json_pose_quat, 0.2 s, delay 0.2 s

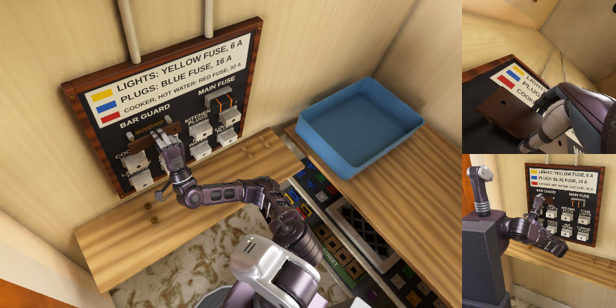R 544 -152 1211, 97 -24 10, -12 -4 99, 43, tips 12 -6 104, 20 49 106, 5 51 105, -9 36 47, -18 35 43. Base. Camera 95 136 1906, 31 -46 -83, -76 -65 8
{"arm": {"position": [0.544, -0.152, 1.211], "rotation": [0.570, 0.540, 0.395, 0.477], "gripper": 0.043, "thumb": [0.012, -0.006, 0.104], "index": [0.020, 0.049, 0.106], "middle": [0.005, 0.051, 0.105], "ring": [-0.009, 0.036, 0.047], "little": [-0.018, 0.035, 0.043]}, "base": [0.000, 0.000, 0.000]}

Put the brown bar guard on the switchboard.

{"arm": {"position": [0.547, -0.154, 1.213], "gripper": 0.028, "thumb": [0.015, 0.020, 0.106], "index": [0.017, 0.036, 0.100], "middle": [0.004, 0.039, 0.100]}}
